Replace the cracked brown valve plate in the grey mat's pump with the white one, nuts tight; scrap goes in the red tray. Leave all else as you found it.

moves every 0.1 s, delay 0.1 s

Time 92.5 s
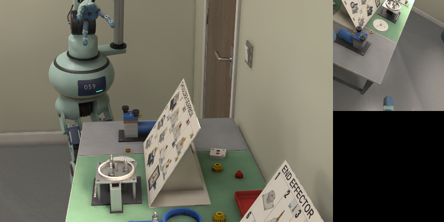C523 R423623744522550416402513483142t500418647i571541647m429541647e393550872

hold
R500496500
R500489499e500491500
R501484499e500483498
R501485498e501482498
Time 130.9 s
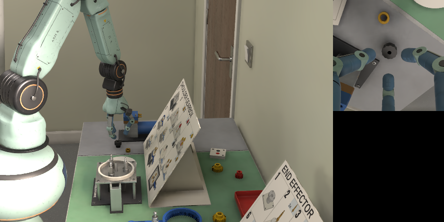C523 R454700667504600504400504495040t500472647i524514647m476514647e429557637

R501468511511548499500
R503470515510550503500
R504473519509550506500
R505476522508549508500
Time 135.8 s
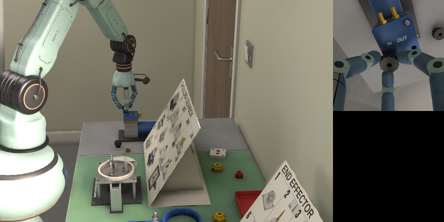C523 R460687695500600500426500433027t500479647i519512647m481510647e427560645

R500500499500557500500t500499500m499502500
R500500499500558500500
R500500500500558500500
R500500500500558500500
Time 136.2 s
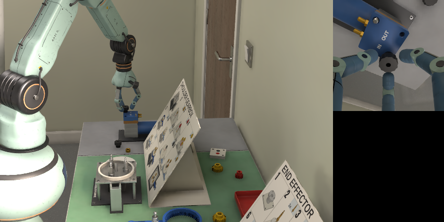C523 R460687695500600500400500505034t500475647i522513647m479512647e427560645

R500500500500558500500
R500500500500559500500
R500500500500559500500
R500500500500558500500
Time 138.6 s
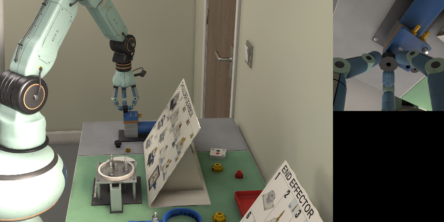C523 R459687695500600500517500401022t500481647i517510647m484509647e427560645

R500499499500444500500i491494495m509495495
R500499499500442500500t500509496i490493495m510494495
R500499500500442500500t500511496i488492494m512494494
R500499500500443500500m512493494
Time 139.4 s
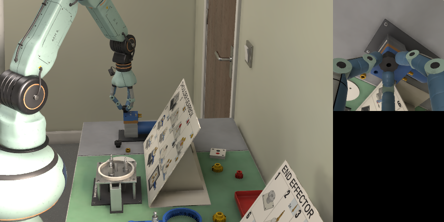C523 R460687695500600500596500526021t500482647i516510647m484509646e427560645

R500500500500442500500
R500499500500442500500
R500499500500442499500
R500499500500442499500
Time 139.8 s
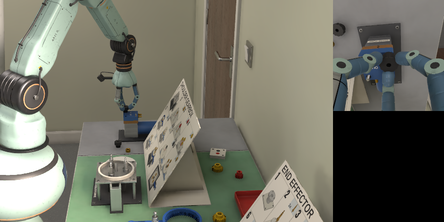C523 R460687695500600500540500591021t500482647i516510647m484509647e427560645

R500499500499442500500
R500500500499442500500
R500499500500441500500
R499499500500442500500m513494493
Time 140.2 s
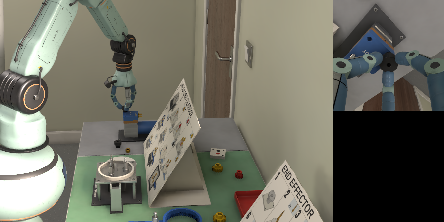C523 R460687695500600500455500589021t500482647i516510647m484509647e427560645

R499500500500443500500
R500499500500443500500
R500499500500442500500
R499499500500442500500
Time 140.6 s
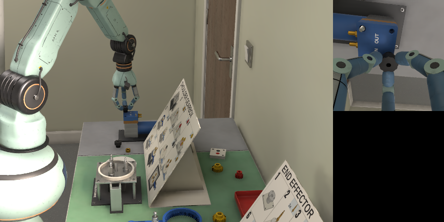C523 R460687695500600500402500522021t500482647i516510647m484509646e427560645

R499499499500442500500
R500499499500446500500
R500499499500467500500
R500499499500488500500
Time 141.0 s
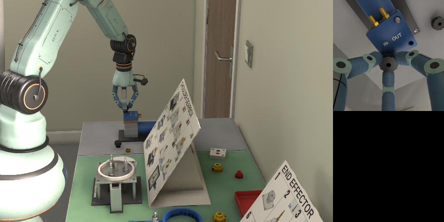C523 R460686695500600499420499440021t500482647i516510647m484509646e427560645

Ri489491493
hold
Rt500508496i492493495m510495495
Rt500503499i497498499m503498499
R500499500500500500500t500499500i501501500m499501500
R500499500500499500500t500497500i503502500m497502500
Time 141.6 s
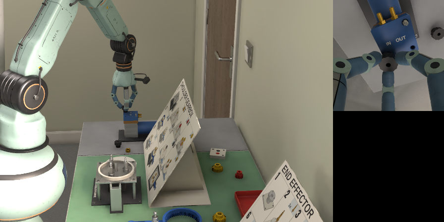C523 R460686695500600499426499432022t500481647i516510647m483509647e427560645

R500500500500503500500t500495500i504502500m496503500
R500500500500524500500t500495500i504502500m496503500
R500500500500546500500m498502500
R500500500500555500500t500499499
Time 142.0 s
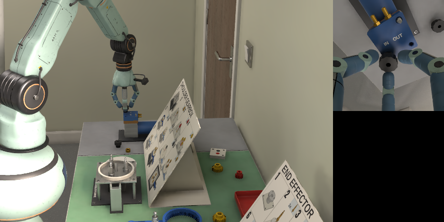C523 R460686695500600500412499452032t500476647i520512647m479512647e427560645

R500500500500557500500
R500500500500559500500
R500500500500558500500
R500500500501558500500
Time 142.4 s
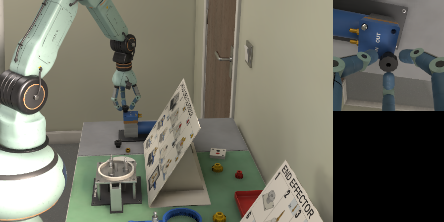C523 R460686695500600500407500537033t500475646i521513647m479513647e427560645

R500500500501558500500
R500501500500558500500
R500501500500558501500
R500500500500558501500
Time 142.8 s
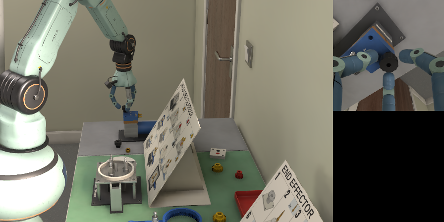C523 R460687695500600500470500595033t500475646i521513647m479513647e427560645

R500500500500558500500
R500500500500558500500
R500500500501557500500
R500500500501558500500
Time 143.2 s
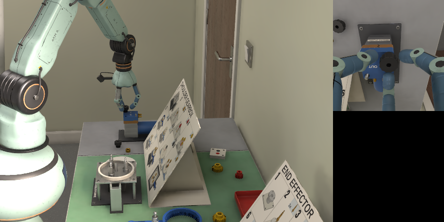C523 R460686695500600500555500584033t500475646i521513647m479513647e427560645

R500500500500558500500
R500500500500558501500
R500500500501557500500
R500500500500558500500
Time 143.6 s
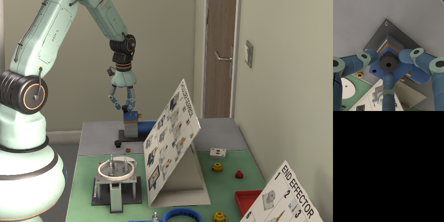C523 R460687695500600500599500510033t500475646i521513647m479513647e427560645

R499500500500558500500
R500500500500558500500
R500500500501558500500
R500500500501559500500
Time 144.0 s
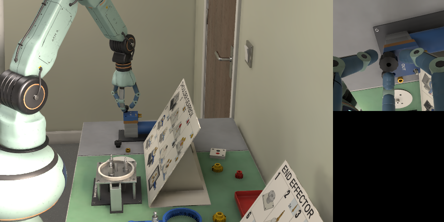C523 R460686695501600500571499430033t500475646i521513647m479513647e426560645

R500500500500558500500t500505500i495497500m504497500
R500500500500558500500t500510500
R500500500500554500500t500507500i495497500m504497500
R500500500500533500500t500499500i495497500m505497500
